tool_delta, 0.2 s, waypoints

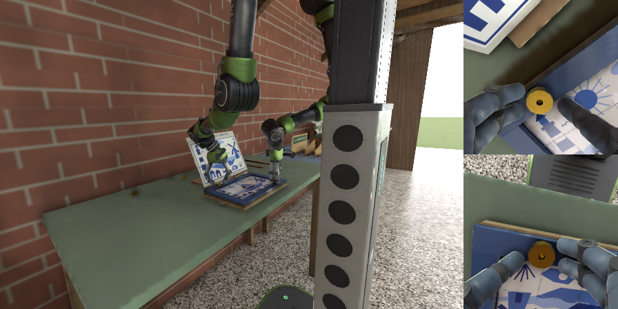R 191 306 893, 1 100 -1, -41 0 -91, 33, tips 0 -25 145, 12 24 146, -12 24 146. L -71 305 883, 0 100 -1, 100 1 9, 32, tips 0 25 145, 12 -24 146, -12 -25 146. Base. Camera 358, -1 21 98, 100 3 0

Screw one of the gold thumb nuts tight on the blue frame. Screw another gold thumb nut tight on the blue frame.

R500500500500500434501i500500500m500500500 L501500501500501434501t500500500i500500500m500500500 B500500500
